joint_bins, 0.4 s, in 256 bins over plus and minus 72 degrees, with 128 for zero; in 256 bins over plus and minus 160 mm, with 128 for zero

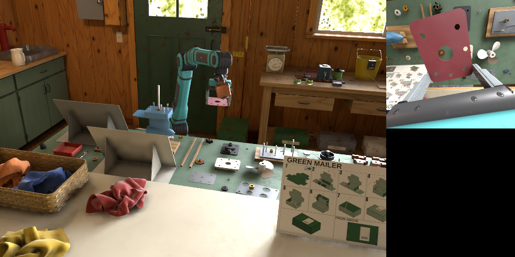R joints -33 15 66 -3 98 22, 684 389 356, 3 -4 -100, -18 98 -4, 101. Base. Camera 2351 628 967, -89 -20 -41, -22 97 2

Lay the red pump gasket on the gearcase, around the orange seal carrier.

136 121 132 129 132 91 215 128 128 128
